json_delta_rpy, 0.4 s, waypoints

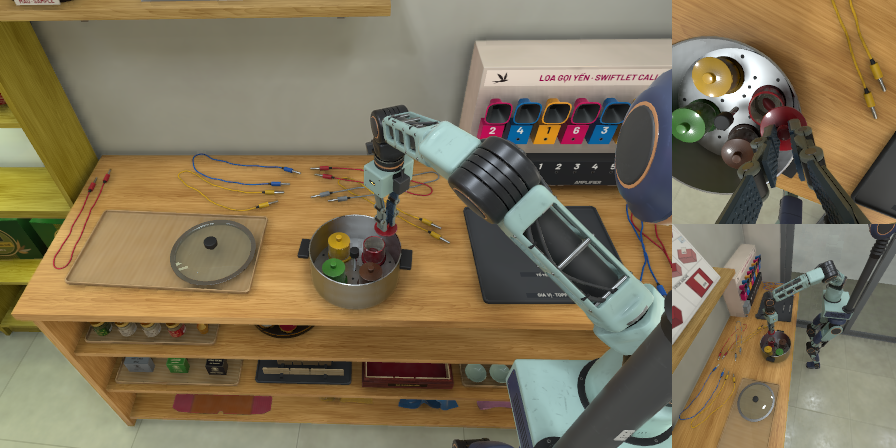R 486 373 156, 1 -2 -100, 66 -75 2, 14. Base. Camera -319 443 1006, 68 4 -73, 3 -100 -3

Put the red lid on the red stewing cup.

{"arm": {"position": {"x": -3.6, "y": 25.8, "z": -4.3}, "rotation": {"roll": 0.7, "pitch": -0.2, "yaw": -0.1}, "grip": 0.09}}
